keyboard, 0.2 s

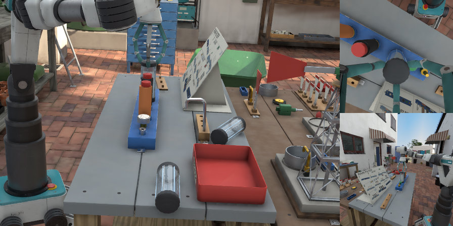R -56 385 1517, 0 100 0, 3 0 100, 52, tips 0 -33 198, 28 16 199, -27 16 199. Base. Camera 574, 2 36 93, 100 -6 0

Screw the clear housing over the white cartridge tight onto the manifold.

> f1 q3 thumb 0 -1 0 index 2 2 -1 middle -2 1 -1
